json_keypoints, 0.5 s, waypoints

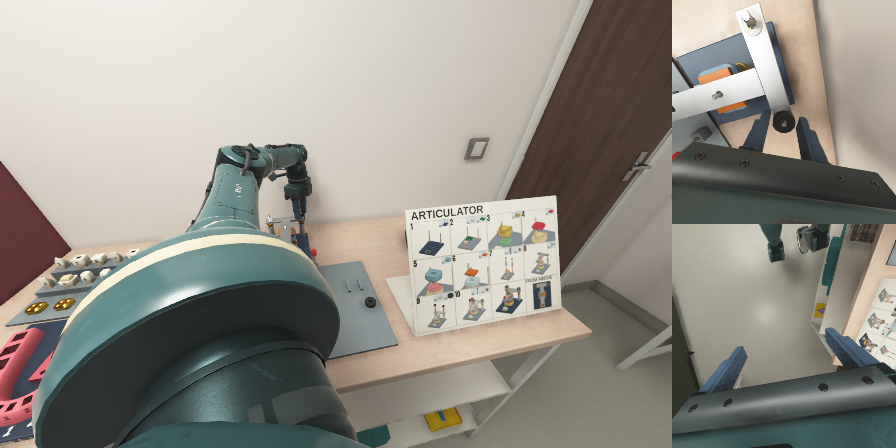R 389 -148 372, 0 0 -100, 0 100 0, 110. L 319 754 114, 0 0 -100, 76 65 0, 37. Base. Head 60 32. Camera 74 77 513, 42 73 -53, 86 -50 0
{"right": {"points": [389.3, -147.8, 492.3, 389.3, -212.8, 372.3, 389.3, -82.8, 372.3]}, "left": {"points": [319.4, 753.4, 234.3, 340.6, 772.2, 114.3, 297.5, 734.9, 114.4]}, "base": [0.0, 0.0, 0.000], "head": [1.044, 0.564]}

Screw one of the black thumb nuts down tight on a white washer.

{"right": {"points": [389.4, -148.0, 492.0, 389.4, -212.9, 372.0, 389.4, -82.9, 372.0]}, "left": {"points": [319.6, 753.6, 234.4, 329.7, 780.0, 114.3, 308.5, 727.1, 114.4]}, "base": [-0.2, 0.1, 0.000], "head": [1.042, 0.564]}
